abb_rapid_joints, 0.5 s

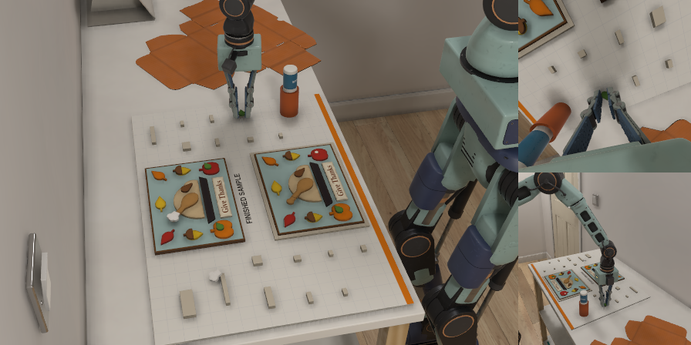R joints 34 56 5 91 -8 34 -104, 493 -269 33, -1 0 -100, 98 -18 -1, 14. Torso joints 439. Base. Camera 711 1060 1018, -14 -74 -66, -98 20 -1
MoveAbsJ [33.8,56.0,5.1,91.0,-8.0,33.6,-103.7], vmax, fine, tool0;
g_MoveTo 14.1;
Set_torso [439.2];
Set_base [0.0,0.0,0.0];

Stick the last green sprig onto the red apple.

MoveAbsJ [34.0,53.7,5.5,92.1,-8.1,34.8,-104.0], vmax, fine, tool0;
g_MoveTo 8.9;
Set_base [-0.1,-0.1,0.0];
